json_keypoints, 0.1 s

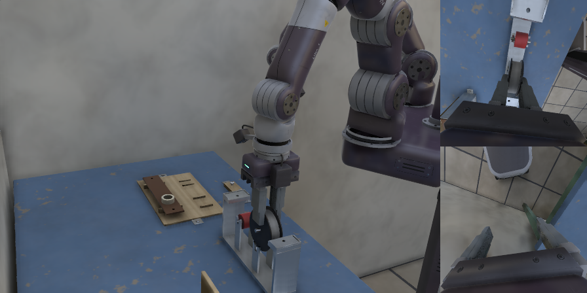R 413 -17 106, 0 0 -100, 0 100 0, 94. L 150 518 132, 0 1 -100, -53 -85 -1, 26. Base. Camera -167 1170 550, 51 -78 -37, -83 -56 3
{"right": {"points": [413.0, -17.1, 226.0, 412.8, -74.3, 106.2, 412.8, 39.7, 105.9]}, "left": {"points": [150.7, 516.5, 251.7, 138.4, 498.2, 131.5, 162.3, 537.0, 131.8]}, "base": [0.0, 0.0, 0.000]}

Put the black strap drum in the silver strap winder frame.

{"right": {"points": [412.7, -17.1, 226.1, 412.6, -74.2, 106.2, 412.6, 39.8, 106.1]}, "left": {"points": [151.3, 516.1, 246.5, 141.6, 502.3, 126.4, 160.4, 532.6, 126.7]}, "base": [0.0, -0.1, 0.000]}
